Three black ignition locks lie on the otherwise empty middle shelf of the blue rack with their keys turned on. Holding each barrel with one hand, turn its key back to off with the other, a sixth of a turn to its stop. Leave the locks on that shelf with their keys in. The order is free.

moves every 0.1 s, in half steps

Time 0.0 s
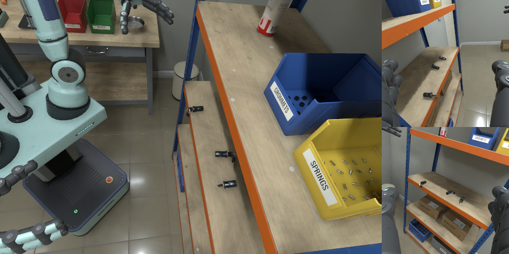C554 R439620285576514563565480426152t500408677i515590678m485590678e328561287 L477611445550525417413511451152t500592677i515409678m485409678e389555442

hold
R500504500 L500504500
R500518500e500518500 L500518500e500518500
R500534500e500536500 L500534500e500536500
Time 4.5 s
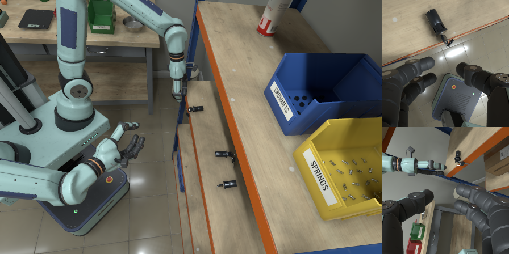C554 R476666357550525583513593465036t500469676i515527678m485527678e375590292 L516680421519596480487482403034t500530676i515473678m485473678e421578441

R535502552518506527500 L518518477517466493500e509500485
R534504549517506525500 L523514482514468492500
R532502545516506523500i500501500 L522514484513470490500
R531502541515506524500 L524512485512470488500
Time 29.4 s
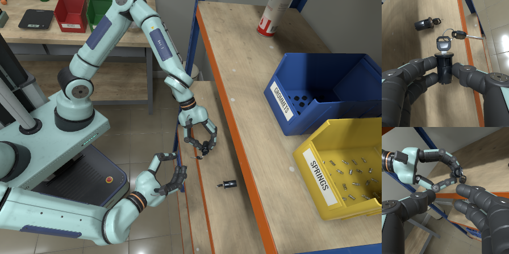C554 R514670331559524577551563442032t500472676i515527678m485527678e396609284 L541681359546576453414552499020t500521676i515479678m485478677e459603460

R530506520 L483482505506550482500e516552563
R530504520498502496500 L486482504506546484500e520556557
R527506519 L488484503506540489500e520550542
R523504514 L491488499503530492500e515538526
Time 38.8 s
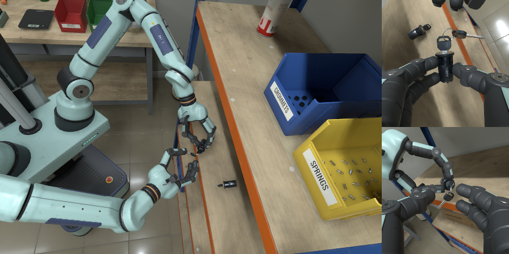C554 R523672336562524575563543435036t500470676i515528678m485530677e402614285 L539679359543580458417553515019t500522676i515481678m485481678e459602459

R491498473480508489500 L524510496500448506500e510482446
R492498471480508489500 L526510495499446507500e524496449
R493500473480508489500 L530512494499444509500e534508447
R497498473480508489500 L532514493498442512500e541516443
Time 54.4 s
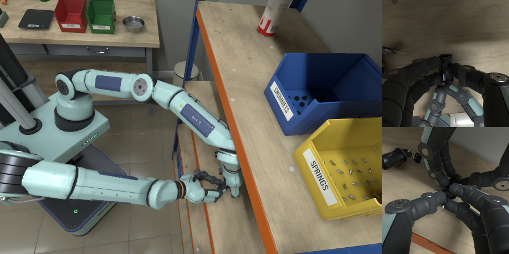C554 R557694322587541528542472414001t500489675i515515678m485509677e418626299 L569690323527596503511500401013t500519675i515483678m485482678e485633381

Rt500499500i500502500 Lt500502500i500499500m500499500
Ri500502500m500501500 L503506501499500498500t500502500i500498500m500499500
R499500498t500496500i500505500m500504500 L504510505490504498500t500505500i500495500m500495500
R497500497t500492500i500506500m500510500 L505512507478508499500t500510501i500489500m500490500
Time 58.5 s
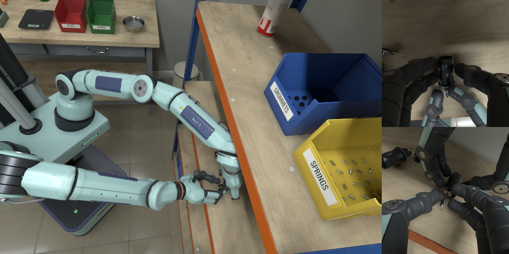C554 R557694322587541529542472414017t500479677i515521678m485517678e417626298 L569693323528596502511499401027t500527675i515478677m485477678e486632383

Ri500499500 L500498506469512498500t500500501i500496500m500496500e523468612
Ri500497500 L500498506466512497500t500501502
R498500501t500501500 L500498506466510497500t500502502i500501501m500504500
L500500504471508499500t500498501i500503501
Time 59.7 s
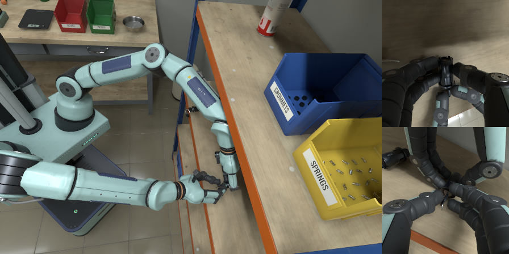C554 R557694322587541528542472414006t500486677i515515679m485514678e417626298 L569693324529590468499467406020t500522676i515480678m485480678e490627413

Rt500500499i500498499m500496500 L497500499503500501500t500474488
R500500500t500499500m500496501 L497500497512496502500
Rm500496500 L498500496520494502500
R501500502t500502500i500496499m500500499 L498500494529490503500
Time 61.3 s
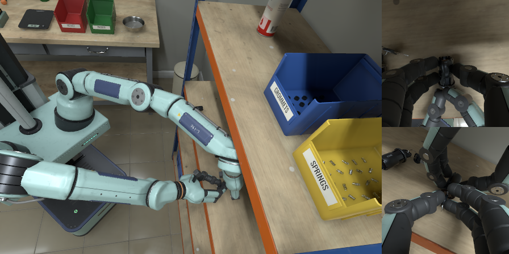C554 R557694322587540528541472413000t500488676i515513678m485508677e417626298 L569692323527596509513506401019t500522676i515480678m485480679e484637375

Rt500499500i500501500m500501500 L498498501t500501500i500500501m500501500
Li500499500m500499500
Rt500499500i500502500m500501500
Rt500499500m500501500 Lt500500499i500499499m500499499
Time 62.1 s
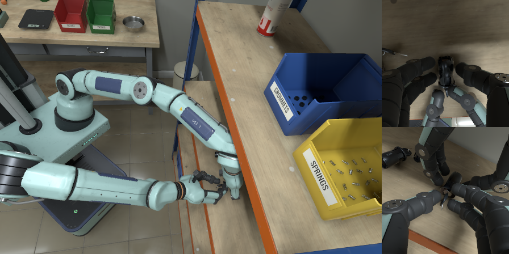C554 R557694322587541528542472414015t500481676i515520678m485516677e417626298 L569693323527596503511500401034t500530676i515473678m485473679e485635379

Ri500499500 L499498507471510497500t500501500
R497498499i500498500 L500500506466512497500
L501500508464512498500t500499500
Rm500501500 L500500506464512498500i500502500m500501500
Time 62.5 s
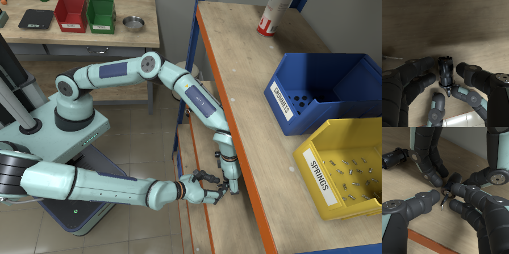C554 R557694322587541529542472414016t500480676i515519678m485518678e417626298 L569693324529593479503477403034t500529676i515472678m485472678e488627401

R498502501 L500500506466512497500t500496500i500505500m500504500e515500598
L500500506471510497500i500505500
L502498504480506500500t500496500i500505500m500504500
Rt500501500i500498500m500499500 Lt500496500i500505500m500504500
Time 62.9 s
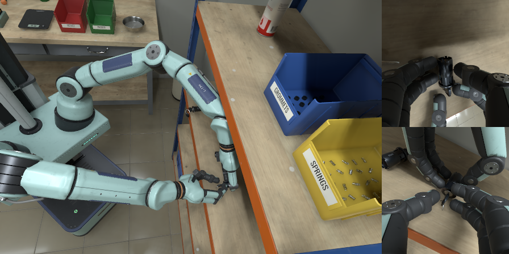C554 R557694322587541529542472414016t500480676i515519678m485519678e417626298 L569692325529588462497461408026t500525676i515477678m485476678e490627417

Rt500504500i500495500m500496500 L497502499t500496500i500505500m500504500
Rt500505500i500495500 Lt500496500i500500499m500504500
Rt500505500i500494500m500495500 Lt500498499i500504498m500502499
Rt500505500i500493499m500495500 L497502499t500487495i500511496m500509497
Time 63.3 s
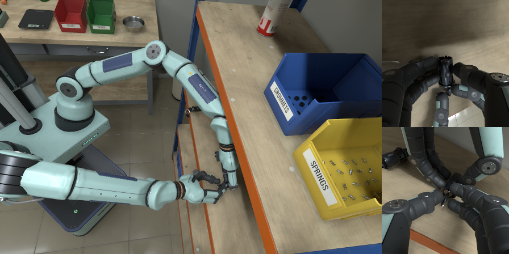C554 R557694322587541528542472414007t500485676i515516679m485514678e417626298 L569693325529588462497461408022t500523676i515478678m485478678e490627418

Rt500505500i500493499m500495500 Lt500478490i500519493m500516493
Rt500505500i500492499m500495500 L497500499502500499500t500475488i500521492m500519492
R500500500t500499500i500497499m500495500 L498500496509496501500t500475489m500519493
Rt500503499i500495498m500499500 L498500496520494502500
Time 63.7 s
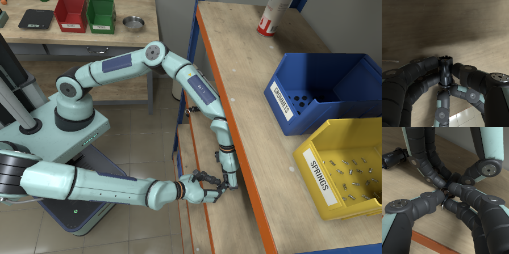C554 R557694322587541528541472414002t500486677i515514680m485509678e417626298 L569693324529589466499465406018t500521675i515480677m485480677e490627416

R503500501t500511495i500489495m500495497 L500500494532490504500
R503500501t500518492i500484493m500490495 L499500492540488503500
Rt500519490i500482492m500488494 L497500493540486503500
Rt500520490i500482492m500487494 L497502493538486503500
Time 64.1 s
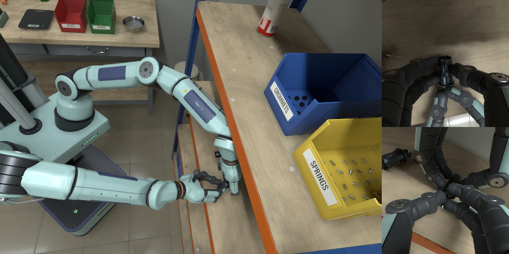C554 R557694322587540529542472414000t500489676i515512679m485508677e417626298 L569692324528596492507489401018t500520675i515480678m485479678e488628396

Rt500522488i500480491m500485493 L498502494534488503500
Rt500524487i500478490m500484492 L498504496528492504500
L497504497522494501500t500478491i500521492m500521491
Rm500484492 L496504500515496500500
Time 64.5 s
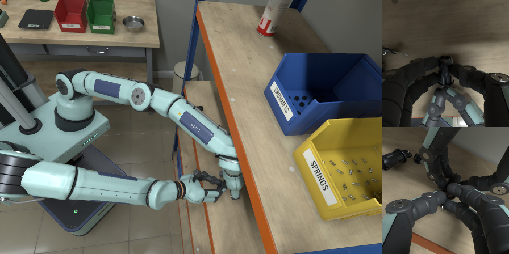C554 R557694322587540528541472413000t500490676i515512679m485507677e417626298 L569692323527596509513506401018t500520675i515480678m485479678e484637375

hold
hold
hold
R500500500500500500500
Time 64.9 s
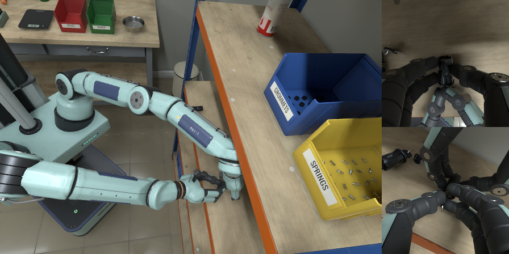C554 R557694322587540528541472413000t500490676i515511678m485507676e417626298 L569692323527596510513507401018t500520675i515480678m485479678e483639373

hold
hold
hold
hold
Rt500514493i500489495m500491496 L499502503t500488496i500512496m500512496
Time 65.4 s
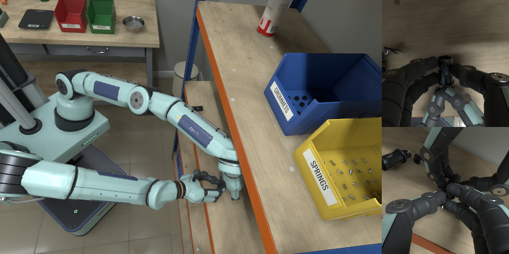C554 R557694322587540528541472413000t500490676i515511678m485507676e417626298 L569692323527596511513507401018t500520675i515480678m485479678e483639372

Rt500501500i500499500m500499500 Lt500499500i500501500m500501500
Rt500499500i500501500m500501500 L501502502t500501500i500499500m500499500
Ri500501500
Rt500499500i500501500m500501500 Li500499500m500499500
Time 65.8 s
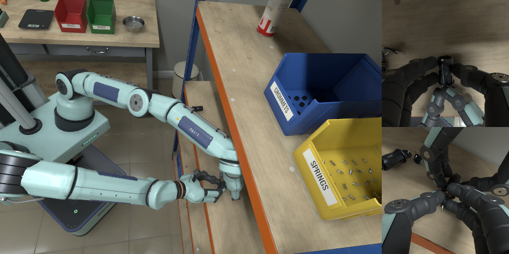C554 R557694322587540528541471413000t500488676i515512679m485509677e417626298 L569692323527596511513508401022t500522675i515478678m485478678e483640371

Ri500502500 Lt500500499i500499500m500499500
R500502500t500496500i500505500m500504500 L502502504494502500500t500504500i500496500m500495500
Rt500492499i500509499m500510500 L500504506487504499500i500495500
R498502501t500491500m500510501 L499500507482506499500t500504500i500496499
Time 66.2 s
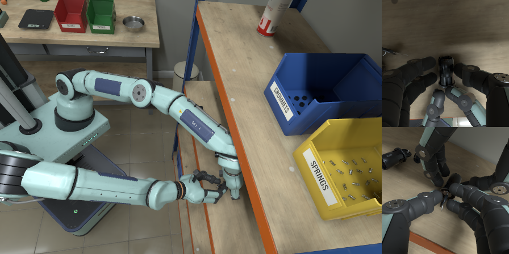C554 R557694322587540528541472413012t500482676i515518678m485515677e417626298 L569693324527596505511502401029t500526675i515474678m485474678e485636378

Rt500495500m500506501 L498498505475508498500i500499500m500499500
Rt500499501i500501501 L500498504469510498500
R498500501i500499500 L501498508464510498500t500500501i500499500m500499500
Rt500501500 L501500508464512496500t500500501
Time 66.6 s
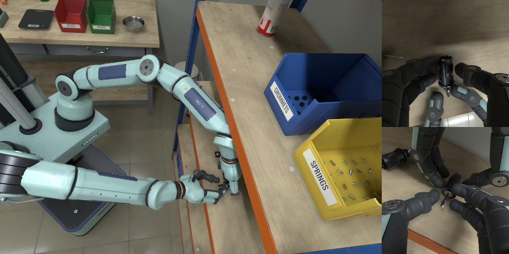C554 R557694322587540528541472413018t500479677i515520678m485519678e417626298 L569693324529594483504481402031t500527675i515473678m485473678e488627398

Ri500499500 L500500506464512496500t500501502i500504500m500504500
R499500498 L500500506467510499500t500497501i500505500m500506500
L502500506476508499500i500505500
L503500503487504499500t500495500i500505500m500506500
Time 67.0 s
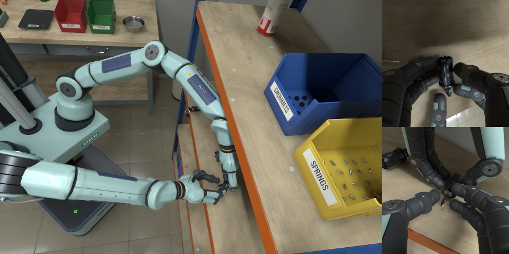C554 R557694322587540528541472413017t500480676i515520678m485519678e417626298 L569693325529588463497462407025t500525677i515477678m485478678e489626415

Rt500503500i500497500m500498500 L500498500t500495500i500505500m500506500
Rt500505500i500495500m500496500 L497498499t500499500i500501500m500501500
Ri500495500m500496500 L497500499t500491497i500507497m500508497
R498500501t500505500i500495500m500496500 Lt500481492i500515494m500516493
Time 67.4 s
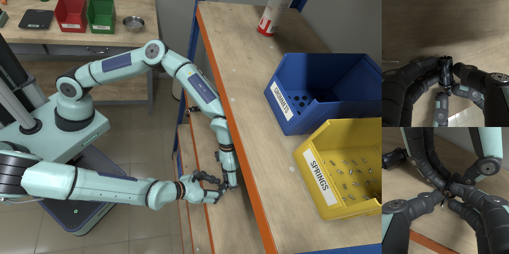C554 R557694322587540528541472413009t500484676i515516679m485515678e417626298 L569693325529588462497461408021t500523677i515479678m485479679e489625417

Rt500505500i500494499m500496500 L497500499t500474487i500521491m500522490
Rt500505500i500493499m500496500 Lt500475488m500521491
Rt500502500i500493499m500496500 L497498499504500500500t500474488i500521492m500522491
R500500500t500499500i500497499m500496500 L497498499516496502500t500475489
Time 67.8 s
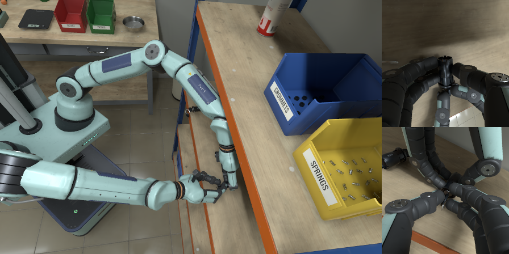C554 R557694322587540528541472413003t500487677i515515680m485511678e417626298 L569693324529589464497463407019t500522676i515480678m485480678e490626416

R503500501m500495500 L498498494527492502500
Rt500507498i500492497m500497499 L497498493536488504500
R501500502t500516493i500486494m500492496 L497498493541486504500
Rt500523488i500480491m500486492 L497498493540486503500
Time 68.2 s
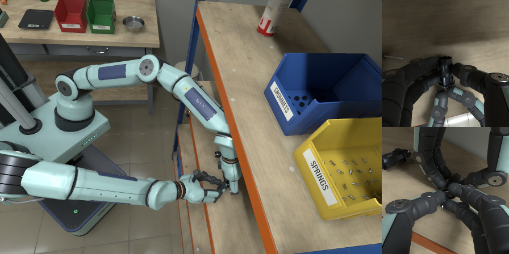C554 R557694322587540528541472413000t500489676i515513679m485508677e417626298 L569693324528595489506487401019t500522676i515479678m485480678e488627398

Rt500526486i500476489m500482491 L497500493536488502500
Rm500483491 L496500495529490503500
L497500497525490502500
L495500498518494501500
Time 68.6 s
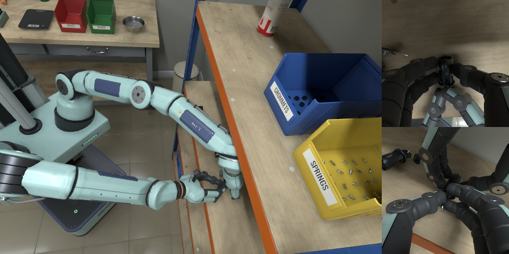C554 R557694322587540528541471413000t500490676i515511678m485507677e417626299 L569692323527596508512505401019t500522676i515480678m485479678e484636376

Rt500524487
L496500502504498500500
hold
hold
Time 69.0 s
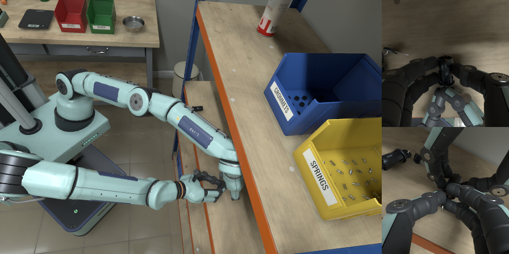C554 R557694322587540528541471413000t500490676i515510678m485507677e417626298 L569692323527596511513508401019t500522676i515480678m485479678e483639372

hold
hold
R497502499
L496502502
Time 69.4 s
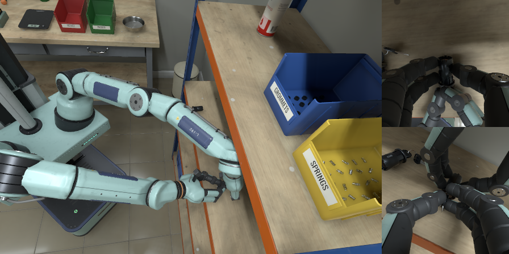C554 R557694322587540528541471413000t500490676i515510678m485508677e417626298 L569692323527596511513508401019t500522676i515480678m485479678e483639372

hold
hold
hold
hold
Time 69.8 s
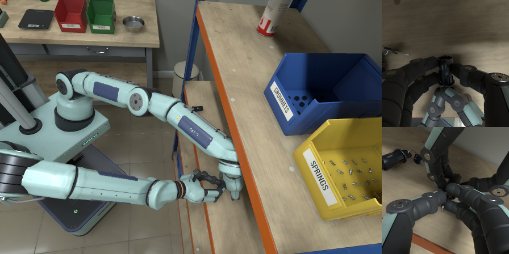C554 R557694322587540528541471413000t500490676i515510678m485508677e417626299 L569692323527596511513508401019t500522676i515480678m485479678e483639372

hold
R500500500500500500500
hold
hold
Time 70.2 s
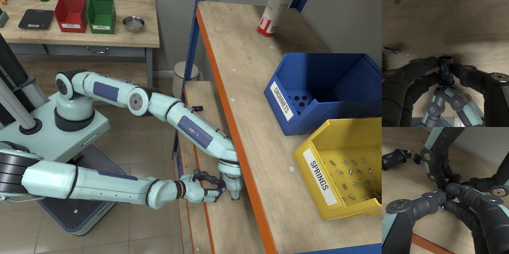C554 R557694322587540528541471413000t500490676i515510678m485508676e417626299 L569692323527596511513508401019t500522676i515480678m485479678e483639372

hold
Rt500516492i500487494m500489495 L498500501t500484494i500514495m500515494
Rt500504499i500497499m500497499 Lt500496499i500504499m500504499
Rt500499500i500501500m500501500 Lt500501500i500499500m500499500
hold
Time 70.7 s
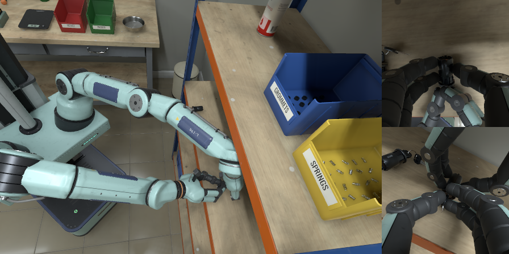C554 R557694322587540528541471413000t500489676i515510678m485509677e417626299 L569692323527596511513508401022t500523676i515479678m485478679e483640371

Rt500499500i500501500 L500500500i500499500m500499500
Ri500502500m500501500 L501500502498500501500t500500499i500499500
R499502498t500497500i500505500m500503500 L502502504494502500500t500503500i500496500m500496500
R497502499t500492500i500510500m500509501 L500502504487504499500t500506500i500494500m500493499
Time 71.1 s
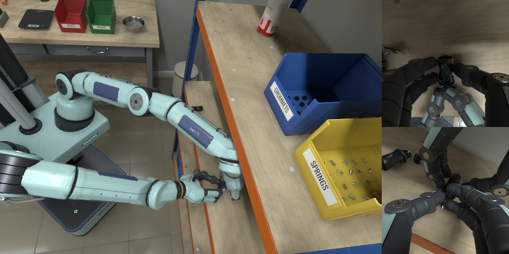C554 R557694322587540528541471413002t500487677i515512678m485510677e417626299 L569692323526596510513506401026t500525676i515477678m485477679e483638373

R497502499501498502500t500490500i500510500m500509501 L500500504482506499500t500506500i500495499m500495499
Rt500494500m500506501 L500498504475508498500i500498500
R500500500500500500500t500498500i500501500 L500498504469510498500t500500501
R498500501 L499498509464512498500
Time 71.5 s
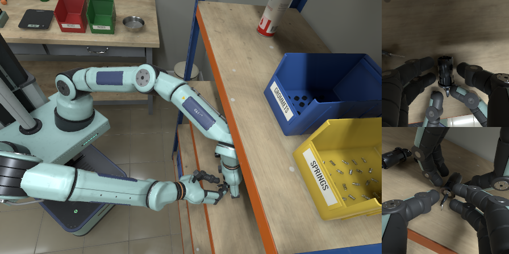C554 R557694322587541529542472414018t500479676i515521678m485518678e417626298 L569693324528596493507490401036t500531676i515472678m485472678e486628391

Rt500501500i500498500 L499500509464512496500m500501500
Rm500501500 L500500506464512496500t500498500i500503500m500503500
R498500501 L502500504467510499500t500495500i500505500m500505500
L502500506476508499500t500494500i500505500
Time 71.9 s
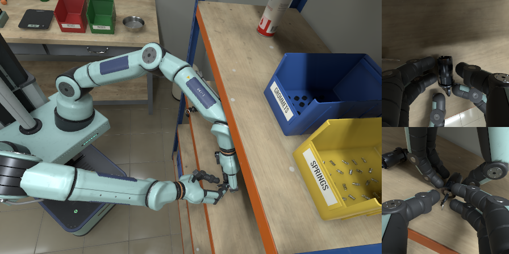C554 R557694322587540529542472414017t500480676i515519678m485519678e417626298 L569693324529590468499466406030t500528677i515475678m485474678e488624412

L502500504487504499500t500494500i500505500m500505500
Rt500503500i500497500m500497500 L498500501t500494500i500505500m500505500
Rt500505500i500495500m500495500 L497500499t500499499i500501499m500505500
L497502499t500495498i500504498m500503499
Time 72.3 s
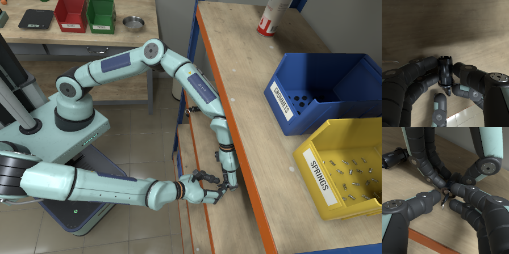C554 R557694322587540529542472414013t500482676i515518678m485517678e417626298 L569692325529588462497461408023t500523677i515478679m485478679e489624416

Rt500505500i500495500m500495500 L497502499t500485494i500512496m500510496
Rt500505500i500494500m500495500 Lt500475489i500519493m500517493
Rt500505500i500494499m500495500 Lt500473488i500521492m500520492
Rt500505500i500498499m500495500 L497500499504500500500
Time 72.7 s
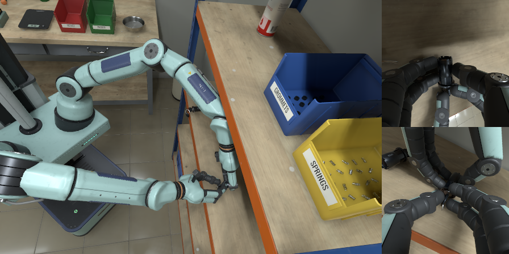C554 R557694322587540529542472414003t500487677i515515679m485511678e417626298 L569693324529588462497461408020t500521676i515479678m485479678e489624416

R500500500t500501500i500497499m500499500 L499500498516496502500i500521492m500520492
R502500499t500507497i500491497m500496498 L498500496528492504500
Rt500514493i500484494m500490495 L498500494536488504500
R503500501t500519490i500482492m500488494 L497500493540486503500
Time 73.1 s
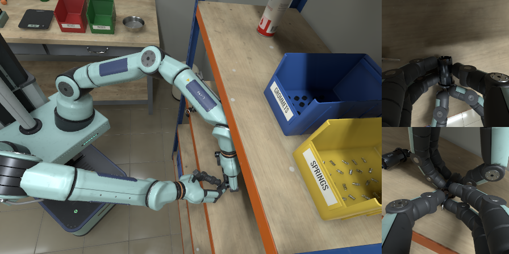C554 R557694322587540529542472414000t500489677i515514679m485508677e417626298 L569693324529593478502476403019t500521676i515479678m485479678e488625403

Rt500520489i500481491m500487494 L497500493540486503500
Rt500523487i500479490m500485493 L498502494536488504500
Rt500524486i500478490m500484492 L497502497529490503500
L497504497527492502500
